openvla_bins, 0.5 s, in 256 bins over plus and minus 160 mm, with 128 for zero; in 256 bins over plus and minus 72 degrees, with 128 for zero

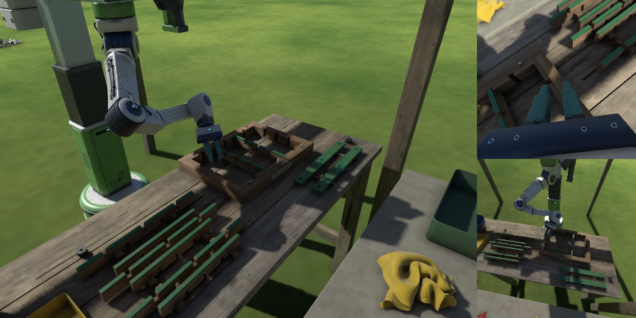R -88 -4 1197, 28 94 -18, -93 22 -29, 24. Base. Camera 748, -2 -85 -53

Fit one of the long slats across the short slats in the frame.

67 171 61 129 158 147 64 128 128 128
